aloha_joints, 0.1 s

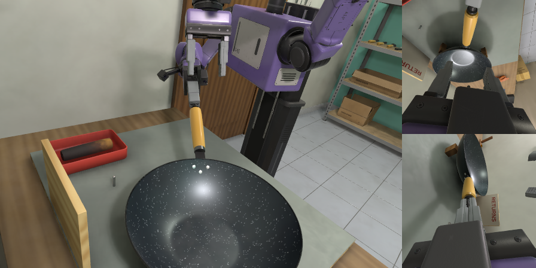R joints 36 -7 128 94 25 60 71, 454 266 176, 25 91 -34, 26 28 93, 4. L joints 164 33 22 105 -29 -100 -46, 476 345 288, 4 40 -92, -95 30 9, 60. Torso joints 663. Base. Camera 758 858 463, -44 -75 -50, -90 41 16
[2.855, 0.572, 0.376, 1.830, -0.503, -1.754, -0.802, 0.64, 0.636, -0.129, 2.233, 1.649, 0.441, 1.054, 1.246, 0.05, 0.663, 0.000, 0.000, 0.000]

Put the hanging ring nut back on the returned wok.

[2.856, 0.571, 0.376, 1.831, -0.502, -1.754, -0.801, 0.63, 0.642, -0.124, 2.227, 1.652, 0.444, 1.050, 1.231, 0.45, 0.663, 0.000, 0.000, 0.000]
